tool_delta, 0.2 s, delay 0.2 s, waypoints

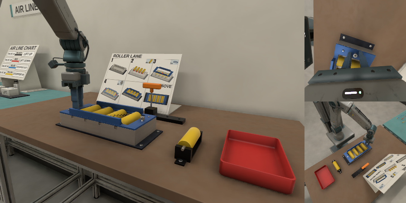R -274 171 638, -1 100 -1, 8 1 100, 23. Base. Camera 239, 1 24 97, 100 -2 0

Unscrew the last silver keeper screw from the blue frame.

R500500500499500616500 B500500500
